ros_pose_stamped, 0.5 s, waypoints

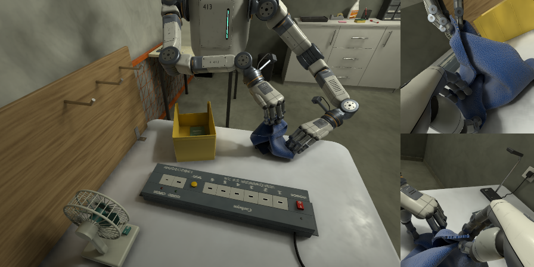R 352 267 870, -1 30 -95, 77 61 19, 2, tips 13 38 125, 21 53 125, 4 57 127, -13 48 122, -27 50 110. L 334 356 746, 19 -41 -89, -63 65 -43, 40, tips 17 -21 124, 21 -75 125, 4 -76 126, -13 -75 122, -28 -78 110. Camera 959 167 1259, -75 -22 -62, -25 97 -3
right_pose: {position: {x: 0.3517, y: 0.2669, z: 0.8703}, orientation: {x: -0.417, y: -0.896, z: -0.137, w: 0.070}}
right_gripper: {position: 0.0017}
right_thumb: {thumb_x: 0.0134, thumb_y: 0.0384, thumb_z: 0.1246}
right_index: {index_x: 0.0211, index_y: 0.0535, index_z: 0.1253}
right_middle: {middle_x: 0.0036, middle_y: 0.0567, middle_z: 0.1269}
right_ring: {ring_x: -0.0128, ring_y: 0.0484, ring_z: 0.1219}
right_little: {little_x: -0.0271, little_y: 0.0500, little_z: 0.1096}
left_pose: {position: {x: 0.3344, y: 0.3556, z: 0.7460}, orientation: {x: -0.350, y: 0.908, z: -0.230, w: 0.016}}
left_gripper: {position: 0.0396}
left_thumb: {thumb_x: 0.0165, thumb_y: -0.0211, thumb_z: 0.1239}
left_index: {index_x: 0.0211, index_y: -0.0754, index_z: 0.1250}
left_middle: {middle_x: 0.0044, middle_y: -0.0760, middle_z: 0.1256}
left_ring: {ring_x: -0.0127, ring_y: -0.0754, ring_z: 0.1221}
left_little: {little_x: -0.0275, little_y: -0.0775, little_z: 0.1096}

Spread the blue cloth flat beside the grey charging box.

right_pose: {position: {x: 0.3519, y: 0.2672, z: 0.8702}, orientation: {x: -0.417, y: -0.896, z: -0.137, w: 0.070}}
right_gripper: {position: 0.0000}
right_thumb: {thumb_x: 0.0150, thumb_y: 0.0436, thumb_z: 0.1230}
right_index: {index_x: 0.0205, index_y: 0.0520, index_z: 0.1248}
right_middle: {middle_x: 0.0039, middle_y: 0.0517, middle_z: 0.1246}
right_ring: {ring_x: -0.0128, ring_y: 0.0482, ring_z: 0.1218}
right_little: {little_x: -0.0270, little_y: 0.0500, little_z: 0.1095}
left_pose: {position: {x: 0.3261, y: 0.3974, z: 0.7418}, orientation: {x: -0.304, y: 0.931, z: -0.201, w: 0.026}}
left_gripper: {position: 0.0474}
left_thumb: {thumb_x: 0.0132, thumb_y: -0.0127, thumb_z: 0.1244}
left_middle: {middle_x: 0.0044, middle_y: -0.0759, middle_z: 0.1256}
left_little: {little_x: -0.0272, little_y: -0.0771, little_z: 0.1097}
